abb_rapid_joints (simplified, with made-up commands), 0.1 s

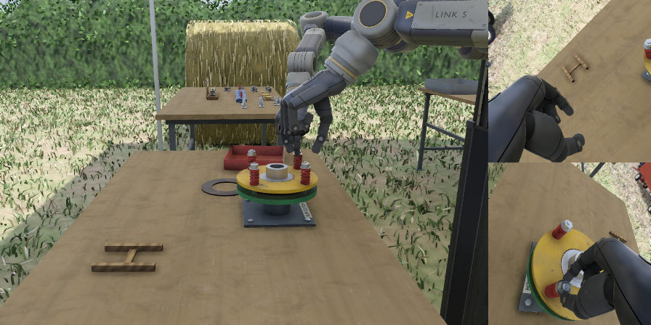R joints 46 92 -111 114 85 -34 -3, 383 -56 152, 0 -1 -100, 33 94 -1, 4, tips 10 33 124, 17 60 125, 7 44 65, -9 41 58, -21 40 52. L joints 82 90 -88 123 71 -61 36, 426 267 243, 0 0 -100, -99 17 0, 17, tips 15 -24 124, 15 -70 125, 6 -43 74, -10 -40 66, -21 -39 60. Torso joints 640. Base. Camera 552 992 424, -3 -96 -28, -100 3 -1
T_ROB_R: MoveAbsJ [46.1,92.4,-110.6,114.1,85.4,-33.7,-3.3], v10, fine, tool0;
T_ROB_R: g_MoveTo 3.6;
T_ROB_R: Set_thumb [10.1,33.3,123.9];
T_ROB_R: Set_index [16.9,60.1,125.0];
T_ROB_R: Set_middle [6.8,43.5,65.2];
T_ROB_R: Set_ring [-9.5,40.6,57.7];
T_ROB_R: Set_little [-21.3,40.2,52.4];
T_ROB_L: MoveAbsJ [82.4,90.4,-87.5,122.9,71.0,-60.7,36.1], v10, fine, tool0;
T_ROB_L: g_MoveTo 17.0;
T_ROB_L: Set_thumb [15.0,-24.2,124.0];
T_ROB_L: Set_index [15.1,-69.6,125.4];
T_ROB_L: Set_middle [6.3,-43.0,73.9];
T_ROB_L: Set_ring [-10.2,-39.9,66.3];
T_ROB_L: Set_little [-21.4,-38.8,59.7];
Set_torso [640.1];
Set_base [0.0,0.0,0.0];

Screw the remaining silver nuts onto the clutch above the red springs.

T_ROB_R: MoveAbsJ [48.0,84.7,-107.5,119.7,60.6,-43.6,26.5], v400, fine, tool0;
T_ROB_R: g_MoveTo 0.0;
T_ROB_R: Set_thumb [19.9,50.8,118.3];
T_ROB_R: Set_index [18.4,44.7,119.1];
T_ROB_R: Set_middle [6.8,44.0,63.6];
T_ROB_R: Set_ring [-10.0,40.9,57.1];
T_ROB_R: Set_little [-21.2,40.6,51.2];
T_ROB_L: MoveAbsJ [82.6,90.0,-87.6,123.1,70.6,-60.7,36.1], v20, fine, tool0;
T_ROB_L: g_MoveTo 16.7;
T_ROB_L: Set_thumb [14.9,-24.9,124.0];
T_ROB_L: Set_index [14.9,-69.3,125.4];
T_ROB_L: Set_middle [6.2,-43.2,73.7];
T_ROB_L: Set_ring [-10.3,-39.9,66.2];
T_ROB_L: Set_little [-21.2,-38.8,59.8];
Set_torso [641.6];
Set_base [0.0,0.1,0.0];
